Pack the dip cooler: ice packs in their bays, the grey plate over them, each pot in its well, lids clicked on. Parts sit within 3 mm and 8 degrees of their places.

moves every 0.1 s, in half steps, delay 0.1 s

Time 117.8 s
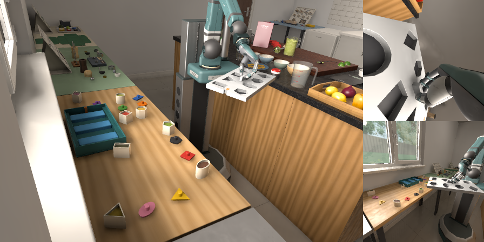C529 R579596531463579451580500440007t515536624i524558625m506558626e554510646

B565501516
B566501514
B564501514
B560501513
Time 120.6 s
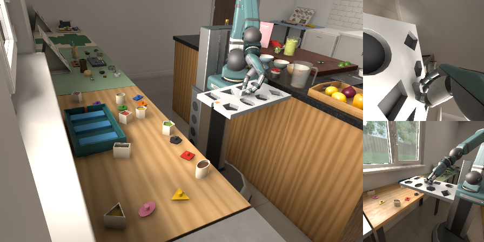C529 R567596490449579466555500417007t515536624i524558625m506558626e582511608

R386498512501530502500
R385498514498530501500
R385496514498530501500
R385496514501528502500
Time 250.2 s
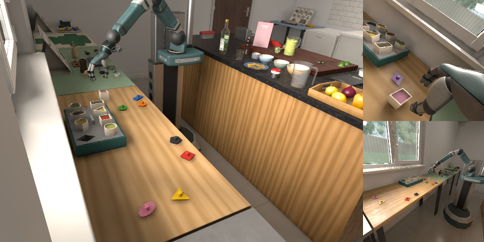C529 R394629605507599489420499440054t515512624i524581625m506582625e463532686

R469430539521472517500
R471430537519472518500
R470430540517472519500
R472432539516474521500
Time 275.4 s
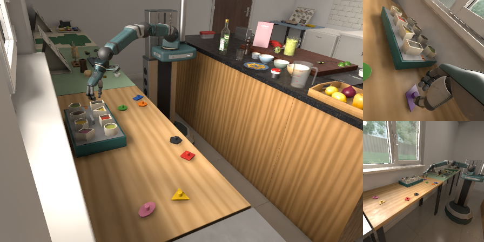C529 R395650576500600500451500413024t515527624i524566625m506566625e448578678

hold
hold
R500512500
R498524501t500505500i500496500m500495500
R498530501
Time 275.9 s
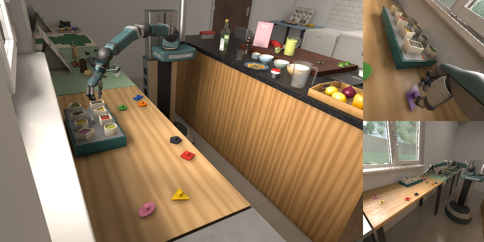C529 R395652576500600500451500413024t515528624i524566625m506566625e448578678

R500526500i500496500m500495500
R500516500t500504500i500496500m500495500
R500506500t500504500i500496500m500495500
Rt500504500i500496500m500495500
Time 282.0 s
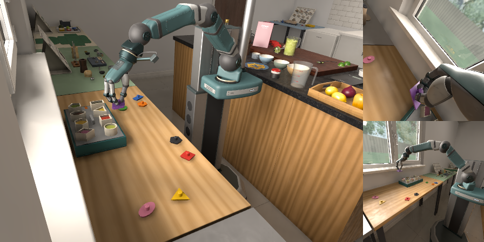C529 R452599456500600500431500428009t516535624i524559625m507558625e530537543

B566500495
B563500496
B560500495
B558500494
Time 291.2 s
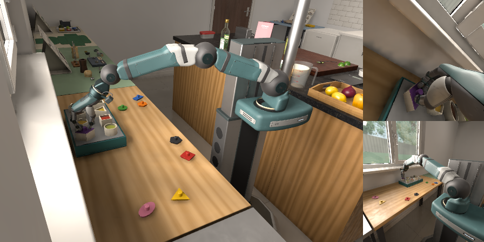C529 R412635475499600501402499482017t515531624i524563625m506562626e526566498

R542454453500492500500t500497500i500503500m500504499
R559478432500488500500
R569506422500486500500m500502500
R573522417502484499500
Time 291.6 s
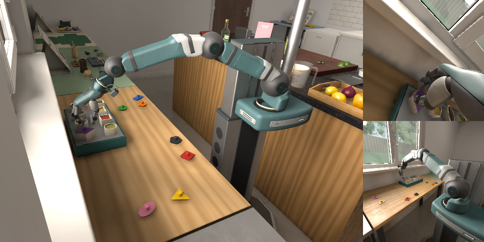C529 R420626466498600500403498477022t515529624i524565625m506566625e532555495

R573524417500484497500
R574524416499486498500
R574524416499486498500
R574524416499484498500
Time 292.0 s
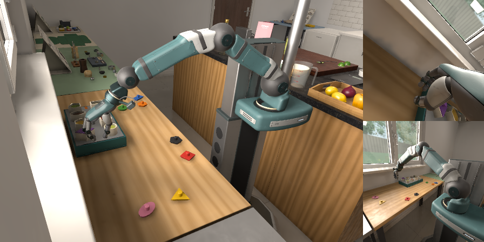C529 R435631448498600500406499466024t515528624i524566625m506567625e539547489

R573524414500484500500
R575524413502482499500
R576524415500482497500
R574526416499484498500
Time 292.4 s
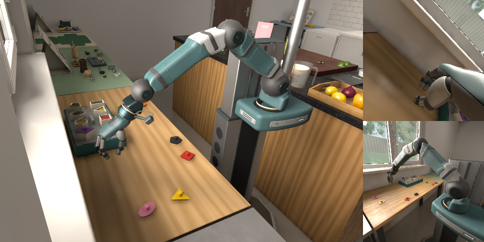C529 R451636430499600500411499454024t515528624i524566625m506567625e545543482

R574524416499484498500
R574524416500482500500
R574526416500482500500
R574526416499482498500
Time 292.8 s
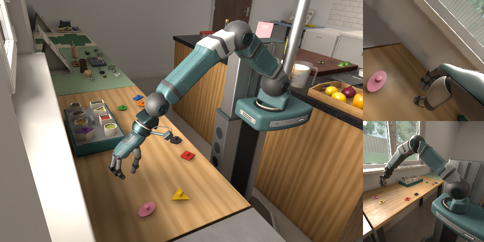C529 R466642413499600500418499443024t515528624i524566625m506567625e550543474

R569528422500484497500
R552528440500488500500
R535524461500492500500
R518514481
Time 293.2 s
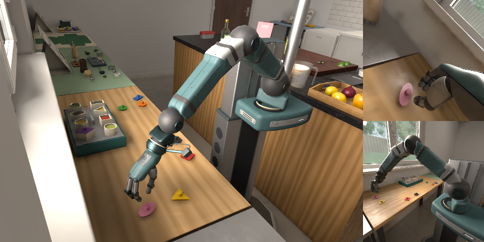C529 R479648397500600500425500434024t515528624i524566625m506567625e553545467

hold
hold
R502500499
hold
hold
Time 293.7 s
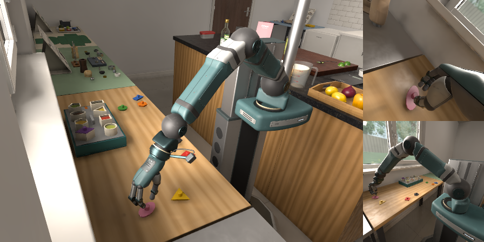C529 R481650394500600500426500433024t515528624i524566625m506567625e554546465

hold
R501512502
R501526502t500505500i500495500m500495500
R500530500
R500528500500500500500i500495500m500495500
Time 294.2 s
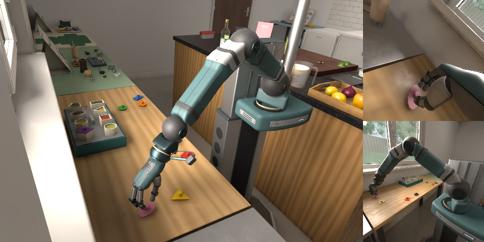C529 R482652394500600500426500433022t515528624i524565625m506566626e553548465

R500516500t500504500i500495500m500494500
Ri500495500m500495500
Rt500503500i500495500m500494500
Rt500499500i500495500m500500499
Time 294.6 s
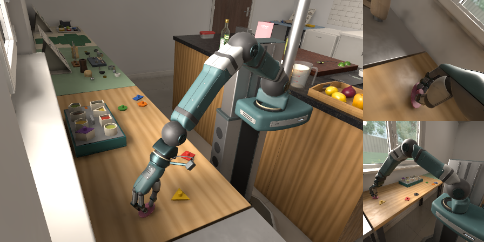C529 R482656394500600500426500433010t515533624i524558625m506559626e552550464

Rt500501500i499499500m500498499
Rt501506498i499499499m500497498
Rt501508498
R500498500i500498499
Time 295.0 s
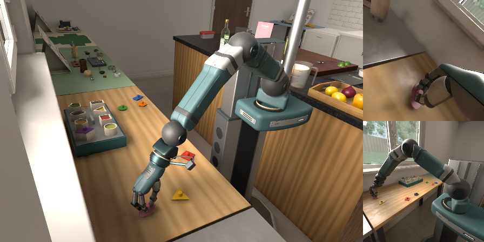C529 R482656394500600500426500433010t515533625i524556626m507558625e552550464

R500482500m500496499
R497462500i499497499
R490438500
R480418500500502500500
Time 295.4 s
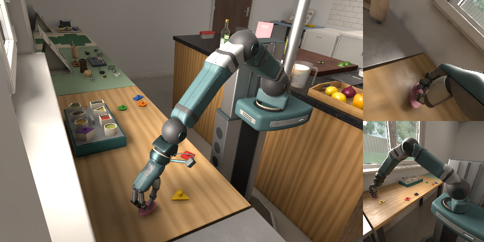C529 R481652394500600500426500433008t516534624i524557625m507558626e553548465

R472406499500504500500
R469406499
R466406498500504500500t499506498
R463408498500504500500
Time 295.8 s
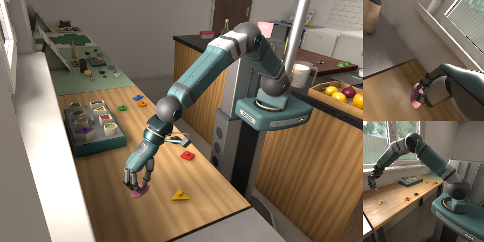C529 R476633394500600500425500434008t516534624i524557625m507557626e555542468

R462408499500504500500
R464408499t500507498
R464410499500504500500
R466416498
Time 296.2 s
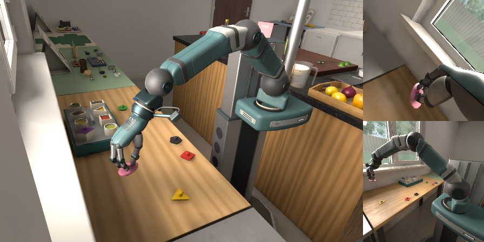C529 R468613394500600500423500436008t515534624i523557625m507557626e555541470

R473436498500502500500m499496498
R482458499i500496499
R491480502
R498492501t500508498
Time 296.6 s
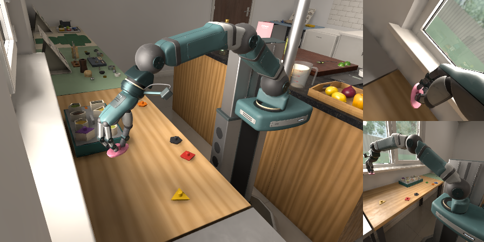C529 R463599394500600500422500438008t515534624i524557625m506557626e552544470

Ri499497499
hold
R502500499 B500500498
B500500491
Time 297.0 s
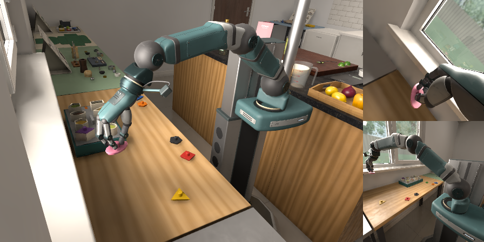C529 R462598394500600500422500438008t515534624i524556625m506557626e552544470

B499500480
B499500475
R498500501 B499500483
B495500496
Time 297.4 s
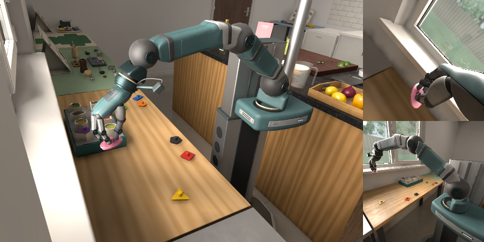C529 R456598401500600500419500441008t515534624i524556625m506557626e549544472

B486500505
B474500510
B461499515
B451499519
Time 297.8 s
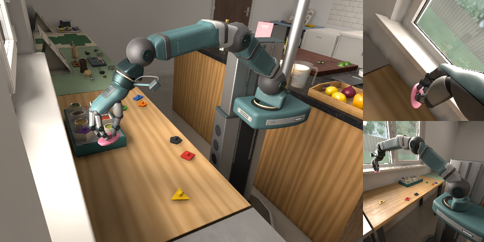C529 R455599405500600500419500441008t515534624i524556625m506557626e547544478

B443499520
B438499521
R502500499 B436499523
B437499523
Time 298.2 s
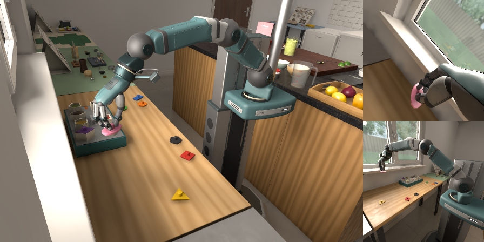C529 R454599419500600500423500437008t515534624i524556625m506557626e542544497

B439499523
B444499521
B452499517
R500500500 B463499513
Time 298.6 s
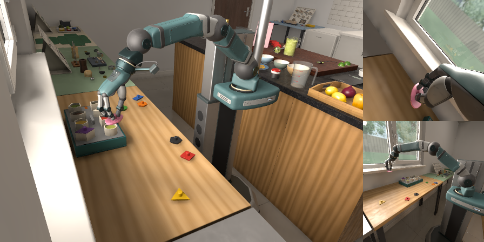C529 R452598434500600500427500431008t515534624i524556625m506557626e535544517

B475499508
B488500503
R500500497
hold
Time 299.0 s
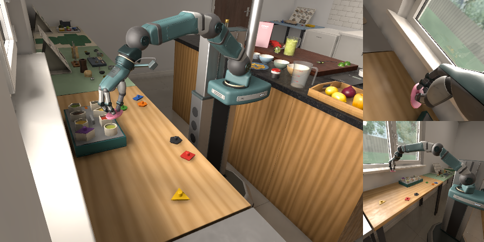C529 R451598441500600500429500429008t515534624i524556625m506557626e532544526

hold
hold
R488506514500504500500t499507498
R476514531500506500500
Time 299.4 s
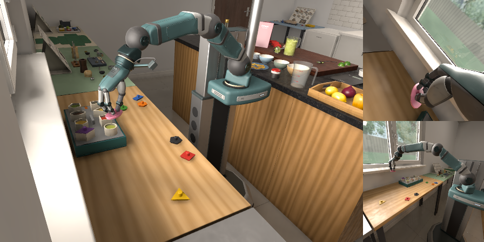C529 R451598441500600500429500430008t515534624i524556625m506557626e531544526

R457522553500510500500
R442528569498514501500
R435534577498516501500
R434536578500516500500
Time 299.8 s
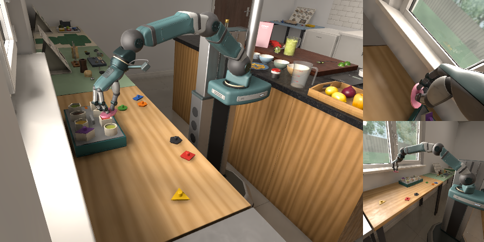C529 R442603451500600500424500435008t515534624i524556625m506558626e529543530

R434534578500516500500
R435534580500516500500
R433534581498516501500
R433534581498516501500
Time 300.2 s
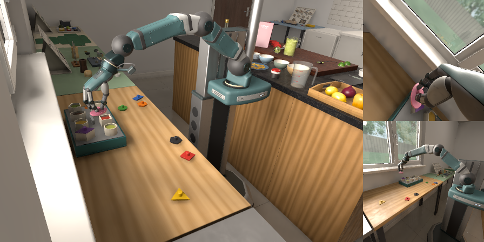C529 R429611467500600499417500445008t515534624i524556625m506558626e523544536

R433534581500516500500
R433534581501514502500
R433534581500514503500
R433534581498516501500
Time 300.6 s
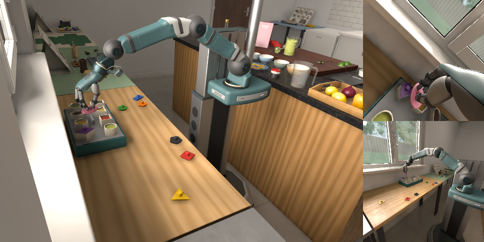C529 R415618484499600499411499455008t515534624i524556625m506558626e517549541

R433536581500516500500
R435536577500514500500
R441534570500512503500
R450534563500510503500
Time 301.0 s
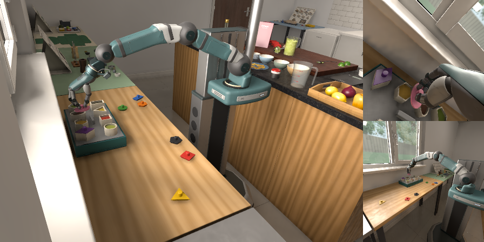C529 R401626501499600499406499465008t515534624i524556625m506558626e509557547

R465532547500508503500
R478528527500506500500
R490516513500502500500
R496506505
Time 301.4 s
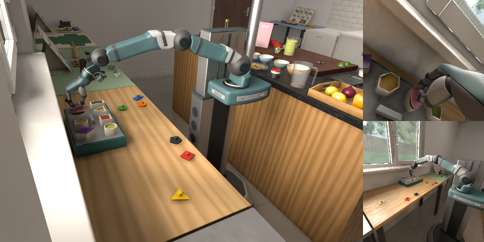C529 R393632511498600499404498471008t515534624i524556625m506558626e504565550

hold
hold
hold
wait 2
R500506500
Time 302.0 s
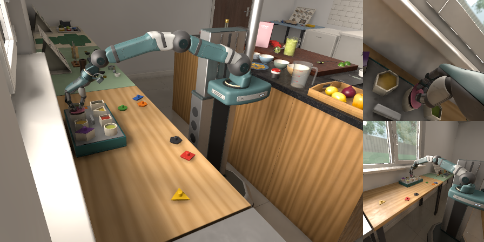C529 R393633512498600499404498471008t515534624i524556625m506558626e504566550

R500514500
R500518500
R500518500
R501518502
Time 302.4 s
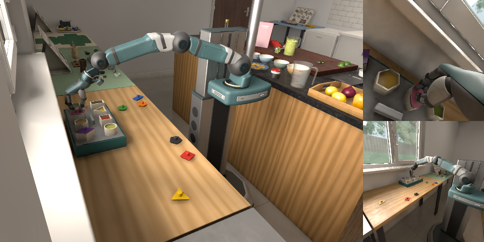C529 R393636512498600499404498471008t515534624i524556625m506558626e503567550

R501520502500500500500
R500522500
hold
hold
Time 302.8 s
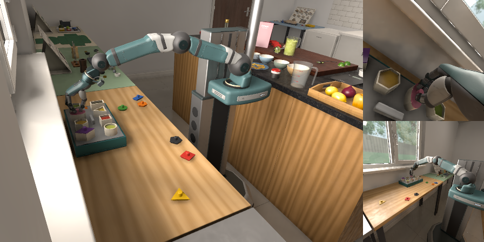C529 R393636512497600498404497471007t514534624i524556625m506558625e503567550

R500518500
R500510500
R500500500
R500490500
R500484500
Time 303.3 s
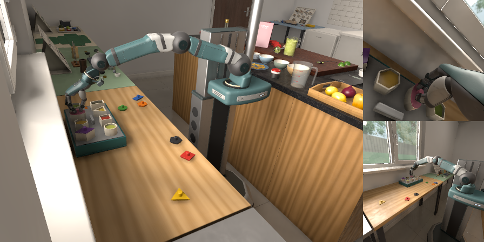C529 R393636512498600499404498471008t514534624i524556625m506558625e503567550

R500484500
hold
hold
hold
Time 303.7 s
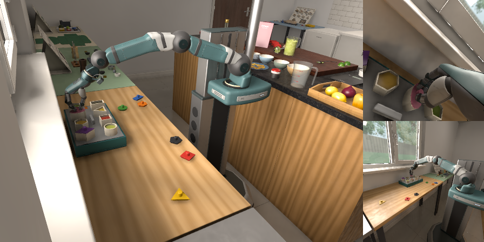C529 R393634512498600499404498471008t514534624i524556625m506558626e503566550

hold
hold
hold
R500498503
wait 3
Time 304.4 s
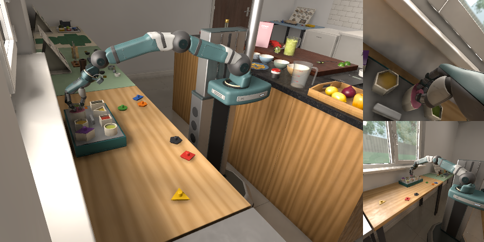C529 R393634512498600499404498471008t514534624i524556625m506558626e503566550

R502508499
R500516500t500506499m500497499
R500514500t500502500i500499500m500499500
Rt500499500i500501500m500501500
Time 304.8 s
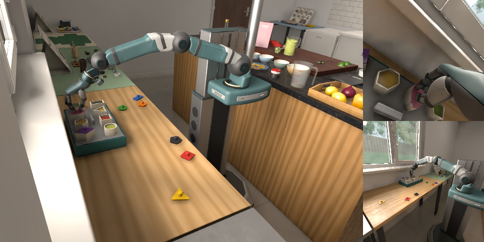C529 R393636512498600499404498471008t514534624i524556625m506558626e503567550

Rt500497500i500503500m500503500
Rt500495500i500505500m500505500
Rm500504500
Rt500496500
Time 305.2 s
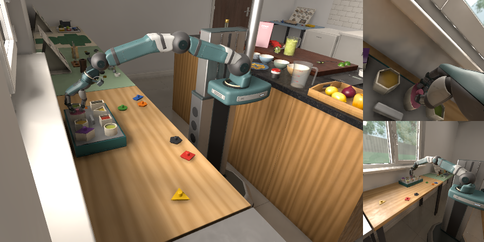C529 R393636512498600499404498471015t514531624i524560626m506562626e503567550

hold
hold
Rt500498500
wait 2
R500496500
R502478499
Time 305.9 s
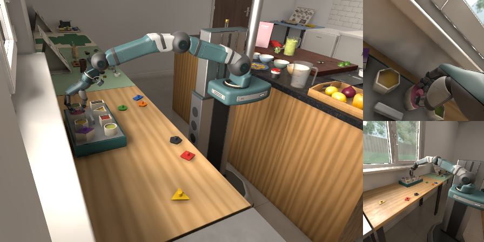C529 R393636512498600499404498471020t514527624i524562626m506563626e503567550

R507456500t500502500i500502500m500501500
R535438496500498500500t501502500
R564428492500496500500t501500500i500504499m500503499
R584428489500494500500
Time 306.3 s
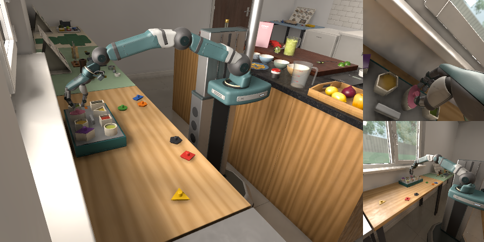C529 R395629511498600499404498471020t514528624i524563626m506564626e506560551

R592436488502492499500i500502500
R596440487500492497500
R598442486500492497500
R598442486502492496500
